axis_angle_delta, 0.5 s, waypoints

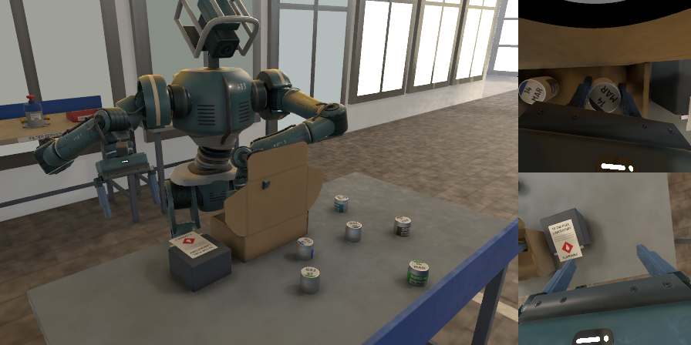R 406 -342 198, 36 9 -93, 25 -97 1, 110. L 415 -30 64, 34 1 -94, 1 -100 -1, 46. Base. Camera 1292 -418 596, -85 39 -35, 42 91 0

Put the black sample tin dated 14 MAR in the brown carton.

right position: 0.0 0.0 0.0
left position: -0.1 0.0 -3.4; rotation: -0.63 -0.77 -0.01 0.1; gripper: 3.0
base: 0.0 0.0 0.0
